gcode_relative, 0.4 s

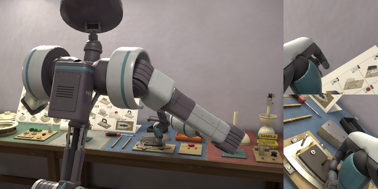R 637 -116 36, -2 0 -100, 88 47 -2, 0, tips 24 46 133, 27 70 136, 9 54 89. L 845 300 343, 36 4 -93, -93 -10 -36, 39, tips 22 -17 145, 22 -99 147, 9 -54 92. Base. Camera -988 -625 677, 92 35 -20, 35 -93 0

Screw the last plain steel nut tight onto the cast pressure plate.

T1 G91 G1 X-2.4 Y-0.6 Z0.6 A-0.1 B-0.5 C-36.7 S0.0
T1 M100 (thumb) -1.1 -6.9 2.9
T1 M100 (index) -1.0 6.7 2.4
T1 M100 (middle) -1.0 0.0 0.7
T2 G91 G1 X0.0 Y0.0 Z0.0 A0.0 B0.0 C0.0 S39.3
